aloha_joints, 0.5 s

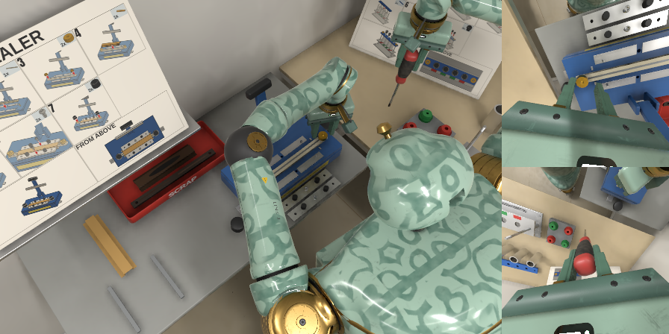R joints 154 61 -115 110 -106 129 -128, 410 -316 285, 0 0 -100, 78 63 0, 29. L joints 115 -13 -103 72 -99 95 -149, 449 -132 102, 0 0 -100, 36 93 0, 36. Torso joints 266. Base. Camera 1 392 1096, 41 -27 -87, -55 -83 1
[2.016, -0.224, -1.804, 1.250, -1.734, 1.655, -2.599, 0.32, 2.684, 1.060, -2.016, 1.921, -1.846, 2.247, -2.240, 0.26, 0.266, 0.000, 0.000, 0.000]

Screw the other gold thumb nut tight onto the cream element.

[1.996, -0.063, -1.749, 1.473, -1.825, 1.688, -1.689, 0.32, 2.676, 1.061, -2.016, 1.923, -1.846, 2.241, -2.236, 0.00, 0.268, 0.000, 0.000, 0.000]
